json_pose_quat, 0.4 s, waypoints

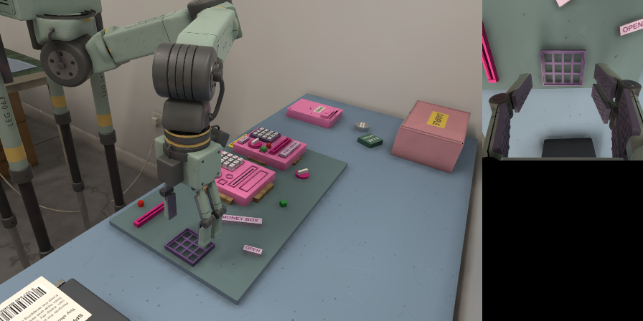R 725 -157 73, 0 0 -100, 100 -3 0, 73. Base. Camera 1010 -476 451, -45 73 -52, 83 55 6
{"arm": {"position": [0.725, -0.157, 0.073], "rotation": [0.002, -0.718, -0.696, 0.001], "gripper": 0.073}, "base": [0.000, 0.000, 0.000]}

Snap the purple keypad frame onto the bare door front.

{"arm": {"position": [0.725, -0.157, 0.030], "rotation": [0.001, -0.718, -0.696, 0.001]}}
